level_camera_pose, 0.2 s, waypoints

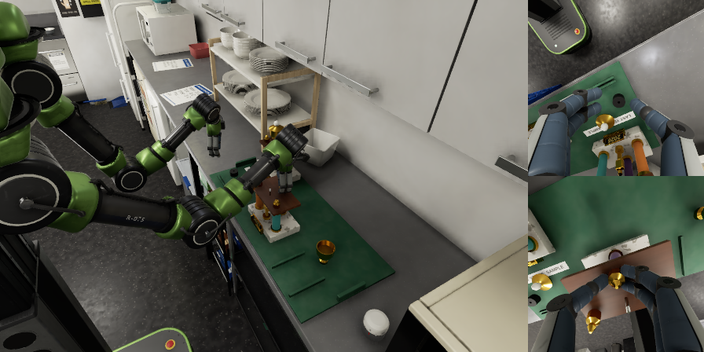R 59 698 824, 0 100 -1, 22 -1 -98, 15, tips 0 -18 144, 12 15 146, -12 14 146. L -196 714 1076, 0 100 0, 9 0 100, 39, tips 0 28 145, 12 -28 147, -12 -28 146. Base. Camera 1856, 0 62 78, 100 1 0
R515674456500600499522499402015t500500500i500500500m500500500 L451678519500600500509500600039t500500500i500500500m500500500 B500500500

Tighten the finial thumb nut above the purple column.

R515674456500600500458500409000t500510496i500494498m500492497
